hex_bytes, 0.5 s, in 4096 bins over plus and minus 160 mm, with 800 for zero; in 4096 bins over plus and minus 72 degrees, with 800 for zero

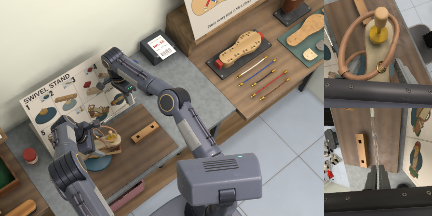R -66 1660 931, 27 91 -30, -60 41 69, 4. L -174 1664 737, 49 87 10, 20 0 -98, 70. Base. Camera 2590, 4 88 48, 100 -4 0

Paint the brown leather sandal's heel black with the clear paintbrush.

800800800800800800FFF7B67FF7D88008008005C3800800800
